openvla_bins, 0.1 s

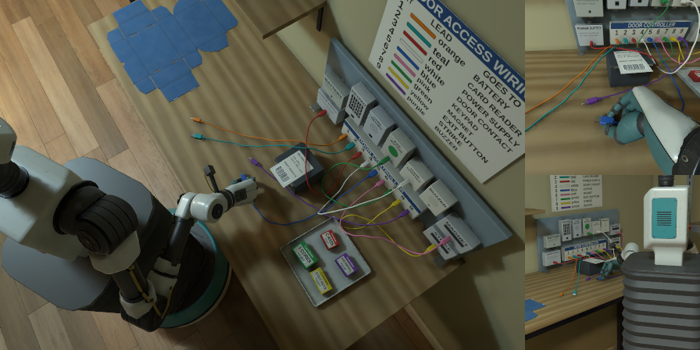R -59 17 1278, -5 -24 97, 99 -15 1, 3, tips 16 33 124, 17 59 125, 7 44 66, -10 41 58, -21 40 53. Base. Camera 1216, -5 -36 -93

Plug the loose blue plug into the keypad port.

132 128 115 129 133 140 0 128 122 131 127 134 131 128 128 128 128 128 128 128 128 128 128 128 128
